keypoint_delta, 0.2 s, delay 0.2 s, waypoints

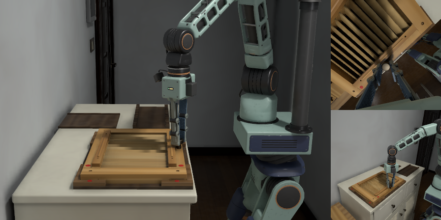R 43 417 1305, 1 100 0, 49 -1 87, 27. Base. Camera 480, 0 25 97, 100 -1 0

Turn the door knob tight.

R500500499494499521507499480 B500500500
